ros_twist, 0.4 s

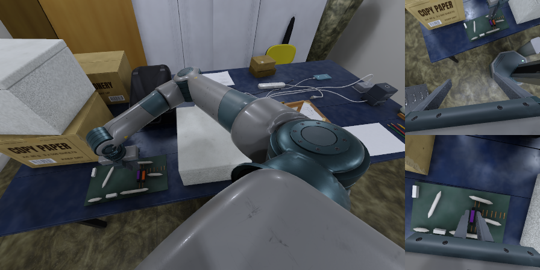R 544 -44 822, 13 -8 -99, -54 -84 0, 20. L 373 415 1113, 21 -22 -95, -71 -70 0, 128. Base. Head -45 52. Camera 108 -51 1448, 44 -44 -78, -70 -71 0

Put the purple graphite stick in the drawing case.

right_twist: {linear: {x: 0.011, y: -0.006, z: -0.056}, angular: {x: 0.00, y: 0.00, z: -0.02}}
right_gripper: {position: 0.020}
left_twist: {linear: {x: 0.000, y: 0.000, z: 0.000}, angular: {x: 0.00, y: 0.00, z: 0.00}}
left_gripper: {position: 0.128}
cmd_vel: {linear: {x: 0.000, y: 0.000}, angular: {z: 0.000}}
head: {pan: 0.00, tilt: 0.00}
